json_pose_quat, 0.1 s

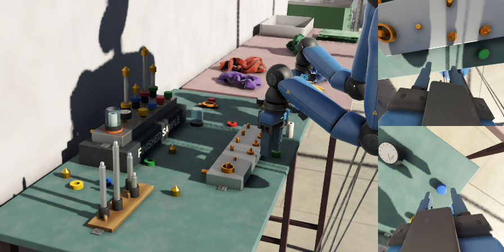R 347 -496 60, 9 -11 -99, -74 -67 0, 47. L 337 113 76, 3 0 -100, -34 -94 -1, 47. Base. Camera 109 1485 655, 31 -88 -35, -94 -35 3
{"right": {"position": [0.347, -0.496, 0.060], "rotation": [0.031, 0.912, -0.404, 0.064], "gripper": 0.047}, "left": {"position": [0.337, 0.113, 0.076], "rotation": [0.002, -0.985, 0.175, -0.015], "gripper": 0.047}, "base": [0.000, 0.000, 0.000]}

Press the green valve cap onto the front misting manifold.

{"right": {"position": [0.347, -0.496, 0.059]}, "left": {"position": [0.336, 0.059, 0.069], "rotation": [-0.003, -0.981, 0.192, -0.005]}}
